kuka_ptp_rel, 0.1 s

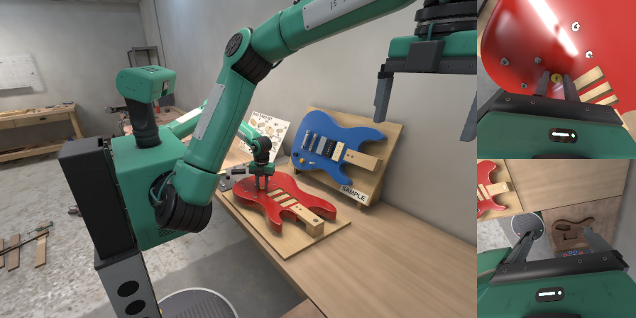R joints 146 -7 93 78 -145 -104 -77, 387 -569 543, 0 0 -100, 0 -100 0, 110. L joints 104 23 -110 109 -82 73 -57, 505 39 82, 0 0 -100, 65 -76 0, 30. Torso joints 625. Base. Camera -19 -737 655, 42 81 -41, 87 -49 -6

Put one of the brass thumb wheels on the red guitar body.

L: PTP_REL {A1 0.57, A2 -0.22, A3 -0.65, A4 0.09, A5 0.21, A6 -0.55, A7 11.90}
